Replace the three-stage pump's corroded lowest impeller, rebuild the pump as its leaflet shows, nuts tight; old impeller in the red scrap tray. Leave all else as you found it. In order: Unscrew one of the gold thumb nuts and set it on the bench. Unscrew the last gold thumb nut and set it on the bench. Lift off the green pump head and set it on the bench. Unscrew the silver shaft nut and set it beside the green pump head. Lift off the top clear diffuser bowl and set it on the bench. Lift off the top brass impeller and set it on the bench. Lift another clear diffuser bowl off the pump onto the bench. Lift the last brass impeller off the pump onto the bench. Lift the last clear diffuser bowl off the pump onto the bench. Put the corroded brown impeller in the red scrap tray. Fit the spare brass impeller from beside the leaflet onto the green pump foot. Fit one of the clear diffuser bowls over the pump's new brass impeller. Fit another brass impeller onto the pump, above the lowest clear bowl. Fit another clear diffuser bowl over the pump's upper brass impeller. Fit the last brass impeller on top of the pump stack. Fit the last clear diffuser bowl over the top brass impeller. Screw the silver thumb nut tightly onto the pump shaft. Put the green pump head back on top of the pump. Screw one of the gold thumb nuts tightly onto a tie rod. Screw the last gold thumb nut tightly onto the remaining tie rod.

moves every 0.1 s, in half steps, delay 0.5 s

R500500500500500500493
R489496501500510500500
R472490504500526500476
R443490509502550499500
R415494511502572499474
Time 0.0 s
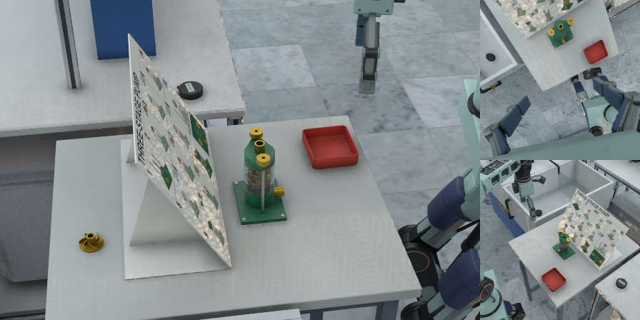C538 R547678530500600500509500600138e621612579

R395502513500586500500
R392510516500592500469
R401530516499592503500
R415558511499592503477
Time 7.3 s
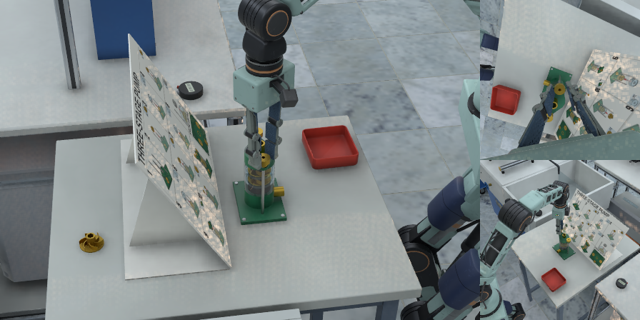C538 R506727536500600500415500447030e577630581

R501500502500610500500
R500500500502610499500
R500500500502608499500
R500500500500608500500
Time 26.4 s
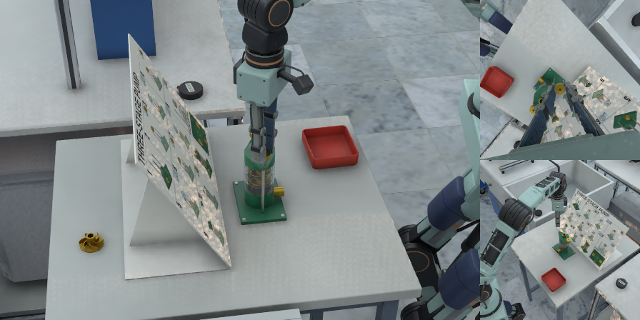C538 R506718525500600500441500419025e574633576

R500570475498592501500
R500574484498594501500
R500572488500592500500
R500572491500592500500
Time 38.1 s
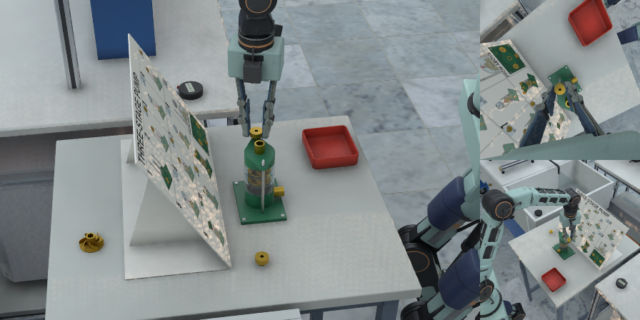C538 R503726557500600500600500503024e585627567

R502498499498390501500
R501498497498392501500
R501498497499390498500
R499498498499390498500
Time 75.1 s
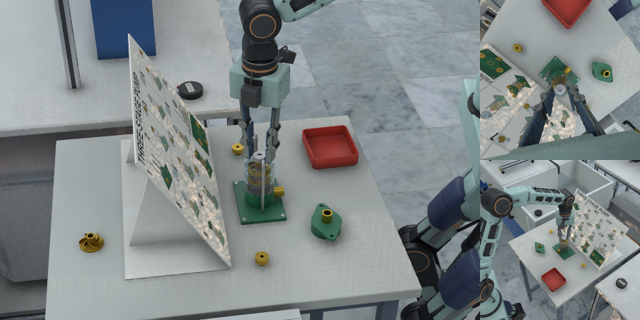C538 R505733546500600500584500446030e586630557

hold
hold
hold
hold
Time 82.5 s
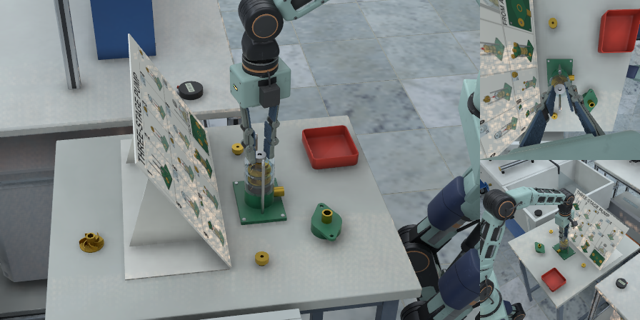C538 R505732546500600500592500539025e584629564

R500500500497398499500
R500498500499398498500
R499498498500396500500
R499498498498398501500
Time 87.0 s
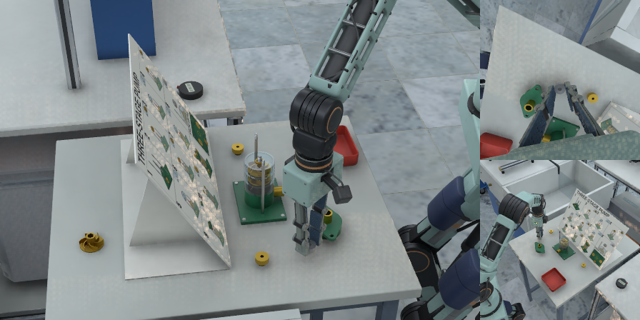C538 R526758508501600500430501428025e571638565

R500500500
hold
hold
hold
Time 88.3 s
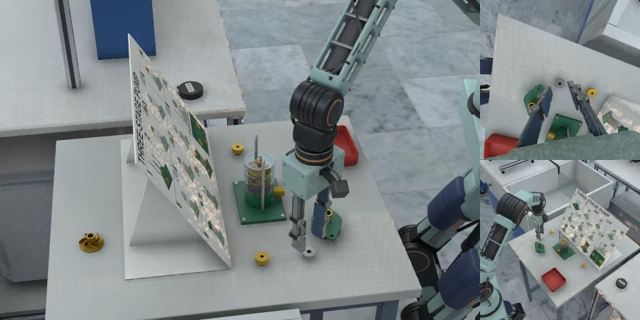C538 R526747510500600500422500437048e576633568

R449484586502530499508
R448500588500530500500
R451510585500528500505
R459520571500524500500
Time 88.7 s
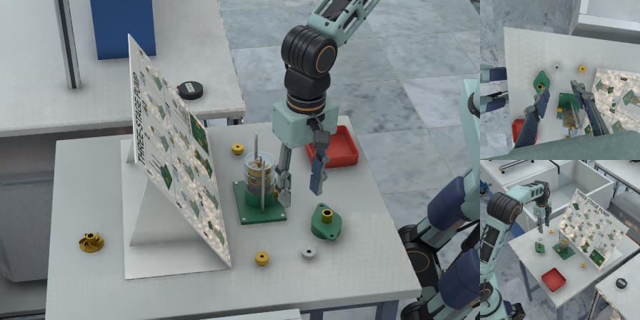C538 R520729520499600500410499456060e583627574

R471530551502518499500
R483538528503510501500
R493544508501504502500
R500534500
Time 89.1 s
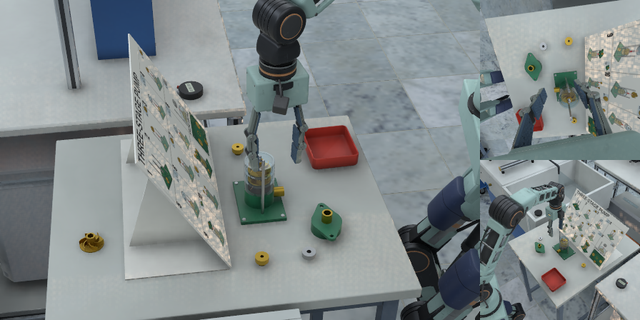C538 R509728539500600499403500477073e581627580

R502520499
R500510500
hold
hold
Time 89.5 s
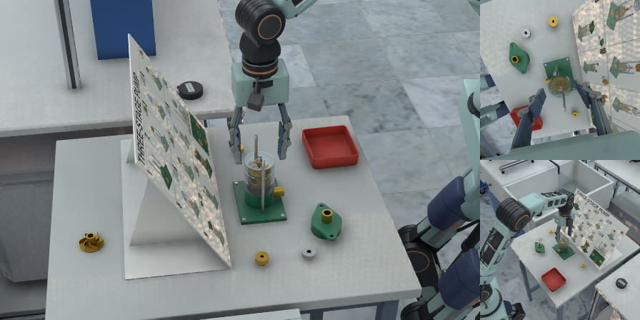C538 R504736546500600500401500486072e577630582

R500498500500500500472
hold
R500500500
hold
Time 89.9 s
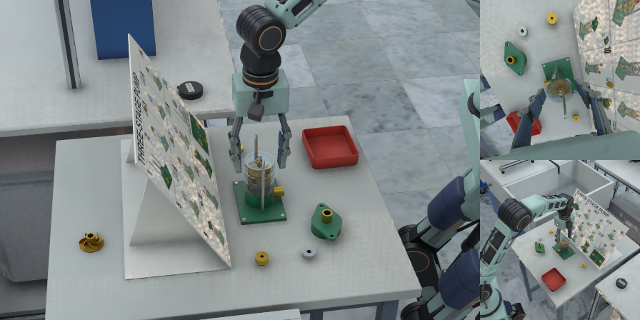C538 R504739546500600500401500486072e576631581

hold
hold
hold
hold
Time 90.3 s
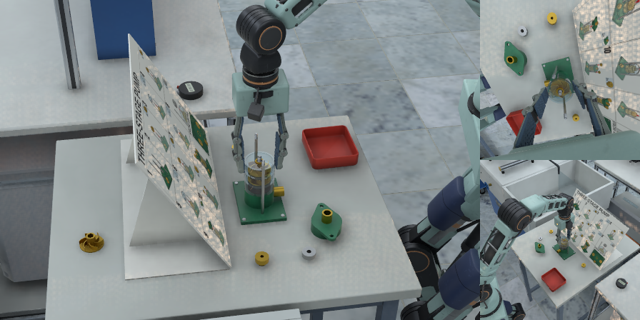C538 R504739546500600500401500486058e576631581

R500484500
R502464499
R503436496
R503420489
R508426473
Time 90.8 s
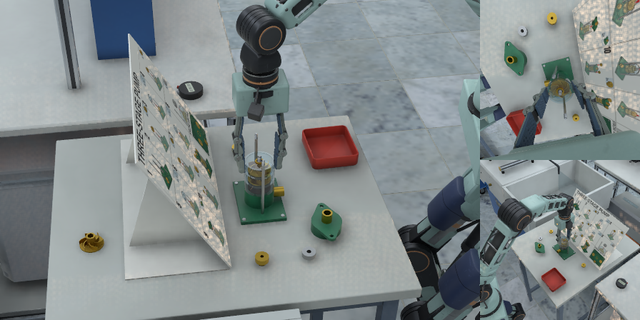C538 R504739546500600500401500486057e576631581

R513448454
R519478432
R525504417
R525538422
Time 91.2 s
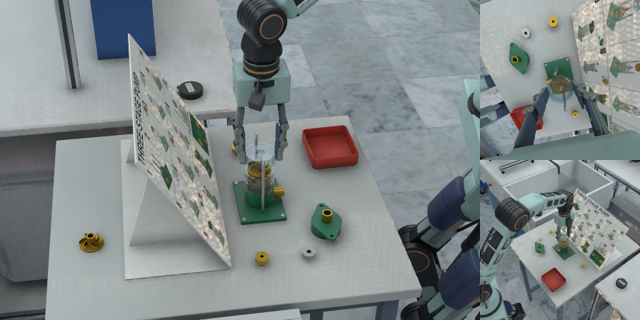C538 R505728546499600500401499486057e581628582

R520568436
R512590456
R508600473
R507604487
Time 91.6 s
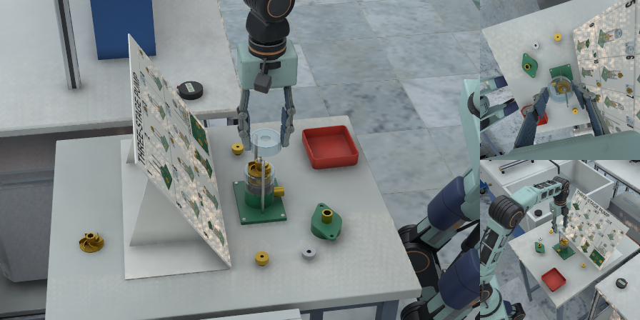C538 R508719534500600500401500486057e582627576

R503598494
R501582497e476526481
R501564497e482522485
R500542500e488516491
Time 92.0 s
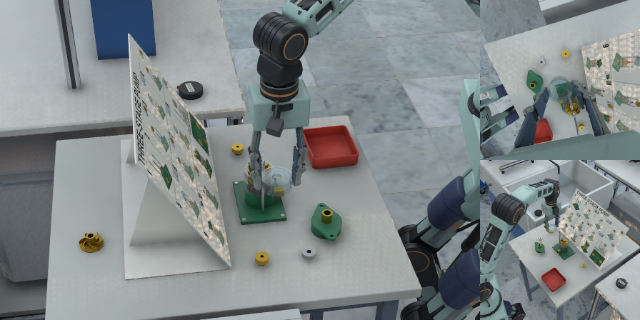C538 R512735521500600501401500486057e576633570

R501522502
R500510500
R500506500500500500514
hold
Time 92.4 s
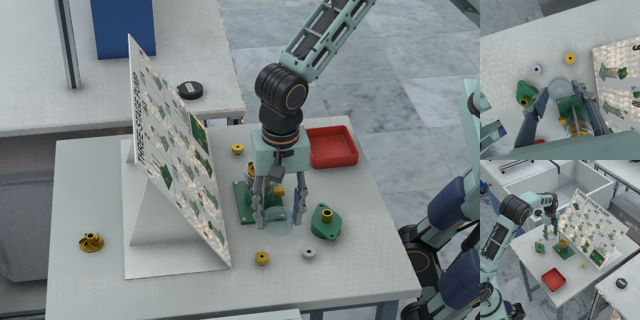C538 R513755520500600500401500486057e570639567

hold
hold
hold
hold
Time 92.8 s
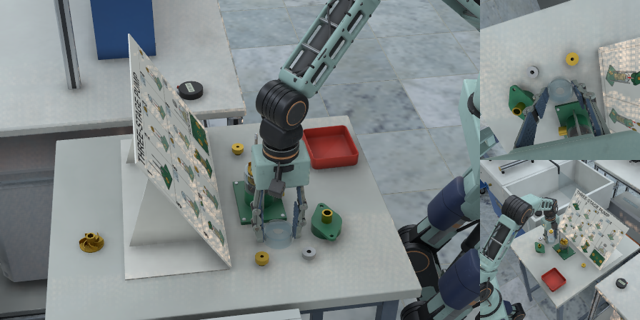C538 R513760520500600500401500486057e569640566

R500480500
R498456501500500500488
R497426504
R499406510500500500478
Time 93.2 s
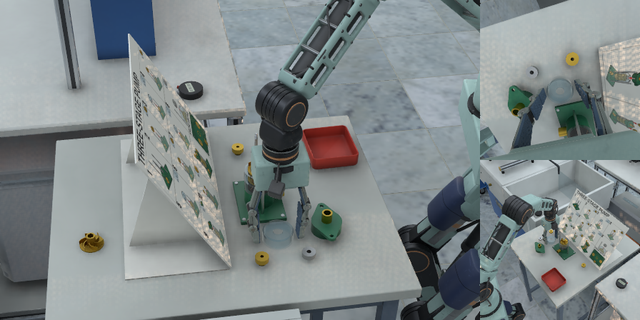C538 R513760520500600500401500486072e569640566

R495396519
R489400534500500500485
R480422559
R474452581501500497487
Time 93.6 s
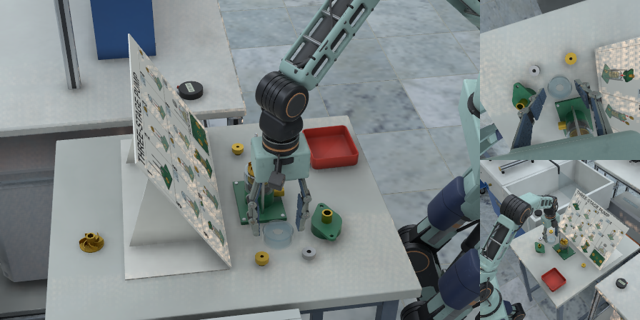C538 R513751520500600500401500486066e573636568

R472486589
R473512584500500500495
R482532558500500500500
R491542530
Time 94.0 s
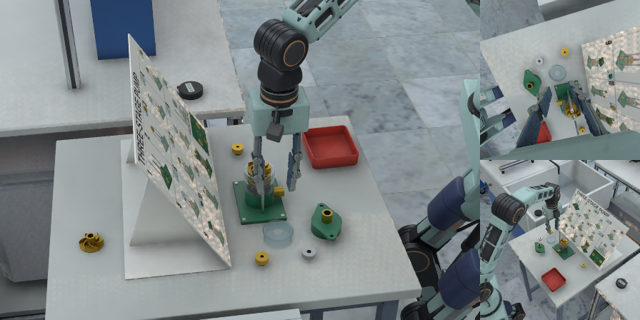C538 R510730528499600500401499486039e580629574

R498536508
R498524501
R500510500
hold
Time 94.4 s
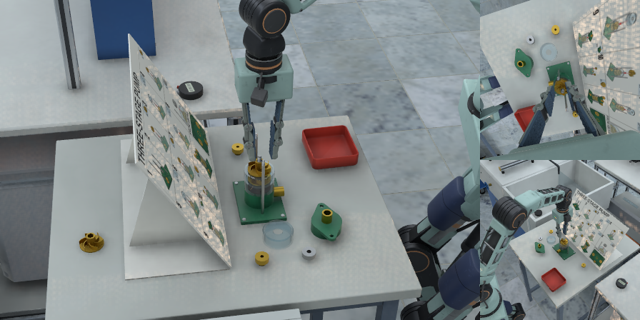C538 R505731545500600499401500486029e579629581

hold
R500500500500500500478
hold
hold
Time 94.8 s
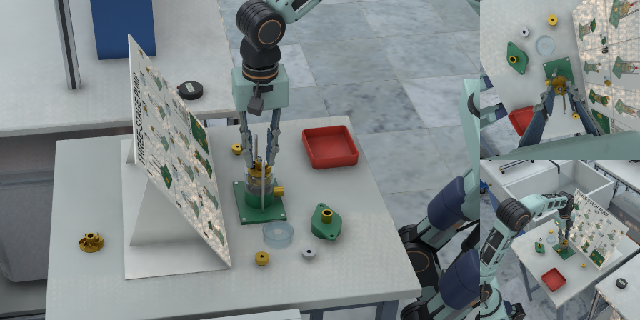C538 R504736546500600500401500486029e577630581

hold
hold
hold
hold
hold
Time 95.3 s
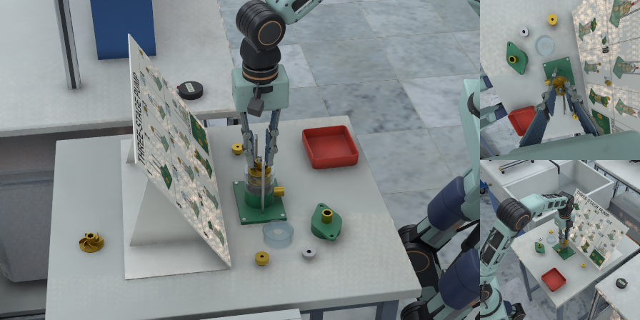C538 R504736546500600500401500486017e577630581

R500486500
R500468500
R500446500
R502434503
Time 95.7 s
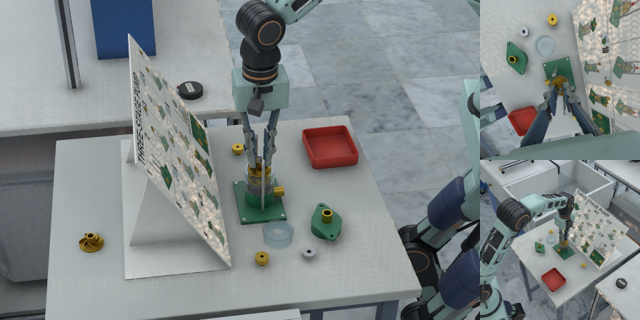C538 R505736546500600500401500486016e577630581

R507440521
R513456543
R521474571
R529486589
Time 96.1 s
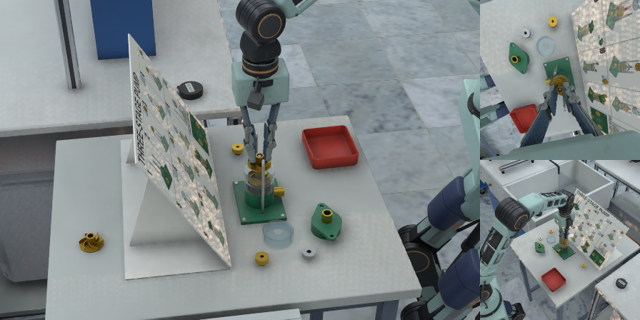C538 R504730546500600500401500486016e579629581

R532498599
R531514597
R525540587
R522564572
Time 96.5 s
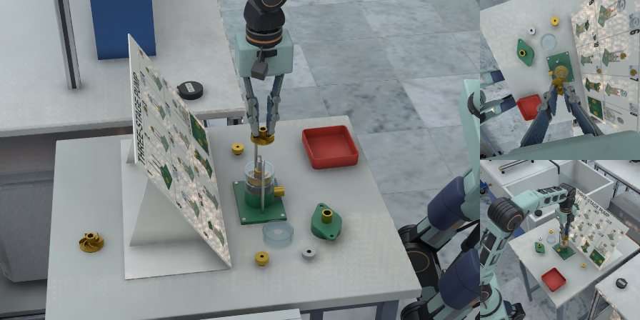C538 R507720555500600500401500486016e586624585

R518582552
R513594536
R507594521
R504590511
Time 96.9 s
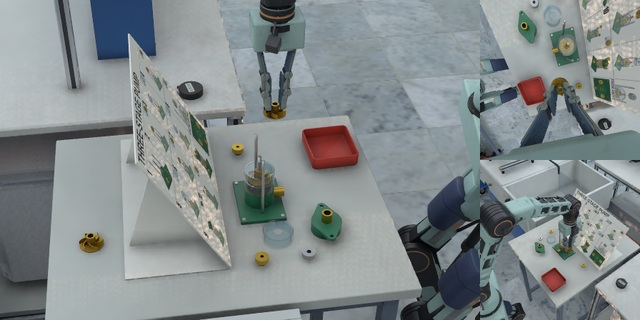C538 R514723576500600499401500486016e594620592

R503574505
R501558502
R500536500
R500520500
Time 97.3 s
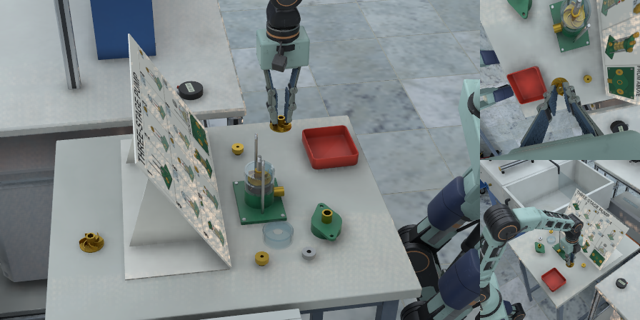C538 R517743585500600500401500486016e588623595

R500508500
R500504500500500500513
hold
hold
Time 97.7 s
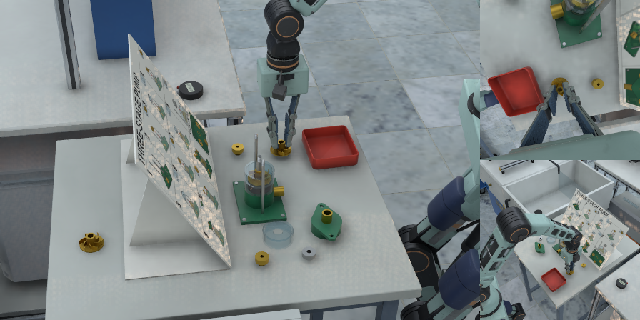C538 R517757586500600500401500486016e581627596

hold
hold
hold
R500482500
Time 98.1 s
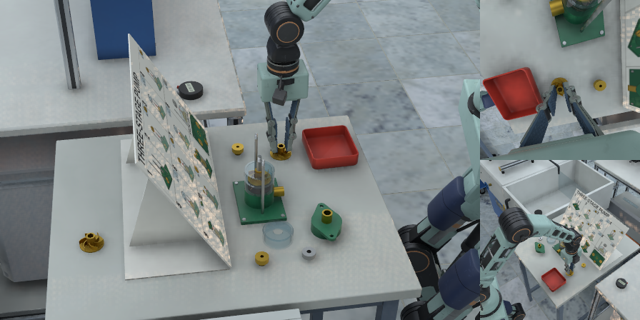C538 R517758586500600500401500486028e581628596

R499460498500500500508
R498430497
R497410490500500500514
R494400481
R489402467500500500509
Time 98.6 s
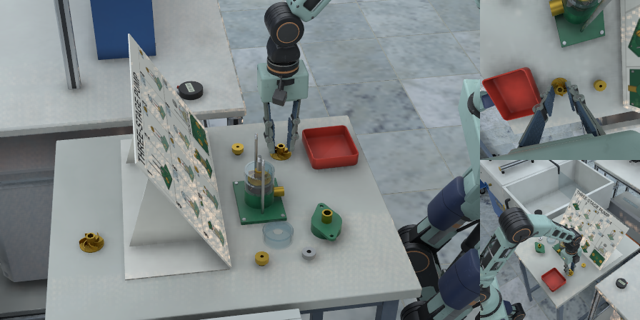C538 R517757586500600500401500486029e581627596

R483416445
R478434428501500497508
R471460411
R467486399500500500508
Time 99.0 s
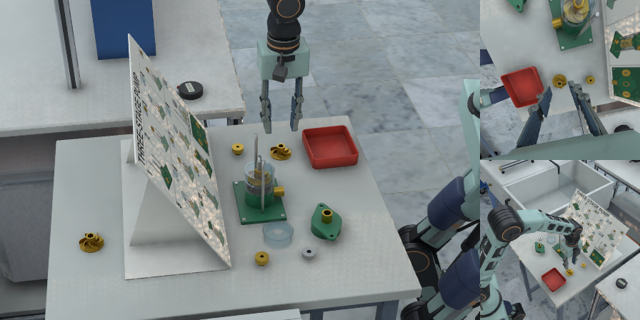C538 R516738583499600500401499486045e591622594

R470514400
R472534408500500500508
R479560429
R486576455
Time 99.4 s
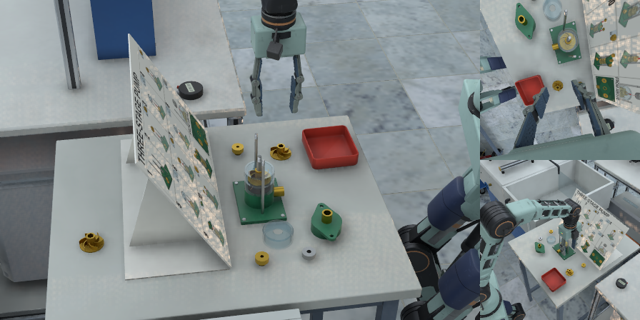C538 R511723569500600500401500486059e591621590

R493572479
R499558494
R500538500
R500520500
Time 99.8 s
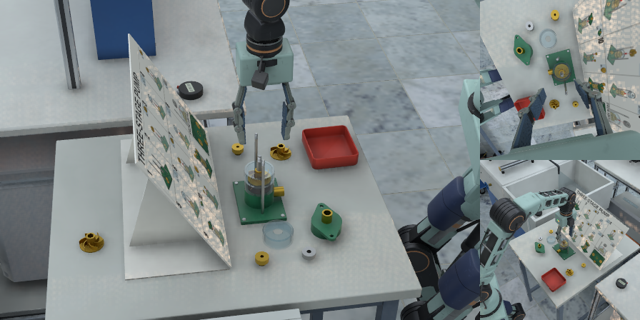C538 R505730549501600501401501486072e580628583

R501510502
hold
hold
R499498498500500500473
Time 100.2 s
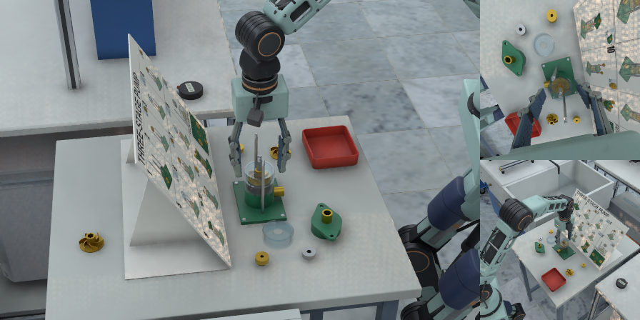C538 R504743546500600501401500486072e575632581

hold
hold
hold
hold
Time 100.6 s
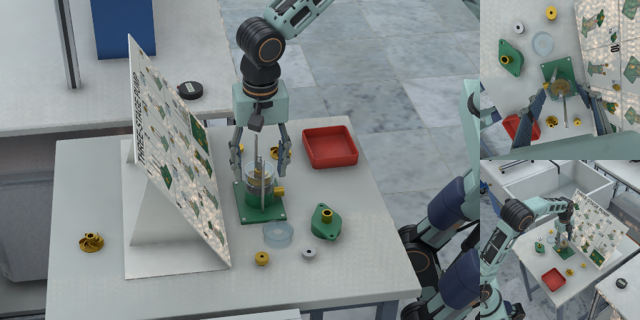C538 R505744547500600500401500486072e574633581

hold
hold
hold
R500484500
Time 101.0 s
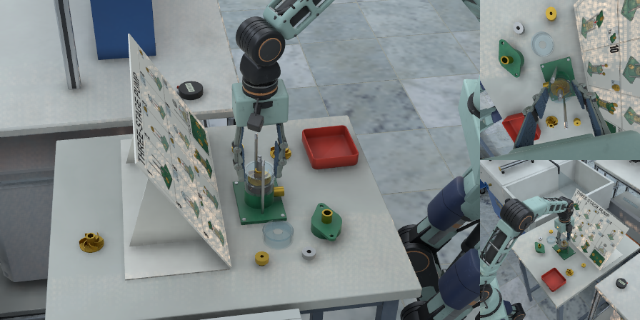C538 R504744546500600500401500486058e574633581

R500462500
R501432502
R499410503
R500410512
